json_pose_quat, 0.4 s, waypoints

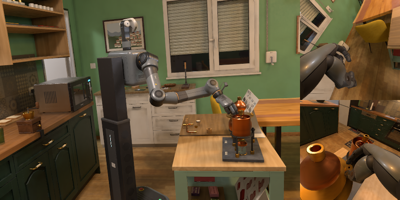R 278 -717 1006, 36 -21 -91, -52 -85 -1, 16, tips 16 31 123, 25 65 124, 6 64 124, -13 40 59. L 521 351 1167, 0 0 -100, -100 9 0, 17, tips 17 -23 108, 26 -69 109, 6 -44 75, -13 -40 67. Base. Camera -1165 -1654 1464, 63 75 -20, 75 -65 -8
{"right": {"position": [0.278, -0.717, 1.006], "rotation": [0.055, 0.940, -0.266, 0.208], "gripper": 0.016, "thumb": [0.016, 0.031, 0.123], "index": [0.025, 0.065, 0.124], "middle": [0.006, 0.064, 0.124], "ring": [-0.013, 0.040, 0.059]}, "left": {"position": [0.521, 0.351, 1.167], "rotation": [0.000, 0.676, -0.737, -0.002], "gripper": 0.017, "thumb": [0.017, -0.023, 0.108], "index": [0.026, -0.069, 0.109], "middle": [0.006, -0.044, 0.075], "ring": [-0.013, -0.040, 0.067]}, "base": [0.000, 0.000, 0.000]}

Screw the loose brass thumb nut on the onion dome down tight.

{"right": {"position": [0.280, -0.717, 1.004], "rotation": [0.094, 0.874, -0.437, 0.192], "gripper": 0.002, "thumb": [0.019, 0.042, 0.120], "index": [0.025, 0.058, 0.123], "middle": [0.006, 0.059, 0.122], "ring": [-0.013, 0.042, 0.057]}, "left": {"position": [0.522, 0.351, 1.168], "rotation": [0.000, 0.675, -0.738, -0.001], "gripper": 0.016, "middle": [0.006, -0.044, 0.074], "ring": [-0.013, -0.040, 0.066]}}
